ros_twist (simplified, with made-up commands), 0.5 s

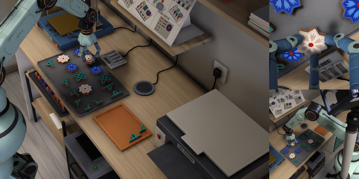R 532 207 59, 0 0 -100, 93 36 0, 44, tips 0 -31 147, 25 15 147, -26 15 146. Base. Camera -239 -1265 1372, 43 59 -68, 82 -57 3

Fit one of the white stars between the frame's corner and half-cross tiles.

twist: {linear: {x: -0.028, y: -0.248, z: 0.019}, angular: {x: 0.00, y: 0.00, z: -0.70}}
gripper: {position: 0.029}
thumb: {thumb_x: 0.000, thumb_y: 0.000, thumb_z: 0.000}
index: {index_x: 0.000, index_y: 0.000, index_z: 0.000}
middle: {middle_x: 0.000, middle_y: 0.000, middle_z: 0.000}
cmd_vel: {linear: {x: 0.000, y: 0.000}, angular: {z: 0.000}}
